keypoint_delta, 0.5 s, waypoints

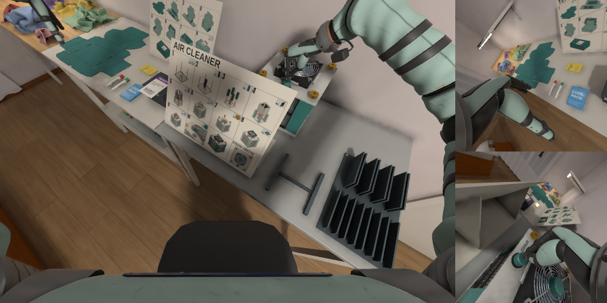R 186 308 430, 1 100 -1, -81 1 58, 0, tips 10 40 102, 17 38 104, 3 42 105. L -475 224 509, 2 100 -2, 53 -3 -85, 81, tips 13 11 103, 18 -88 105, 3 -90 105. Base. Head 0 52. Camera 515, 0 87 49, 100 0 0

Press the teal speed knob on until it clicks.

R501495497503500498496500504t506521488i499486493m500493496 L500498497500500500499500500t500500500i500500499m500500500 B500500500 E500499
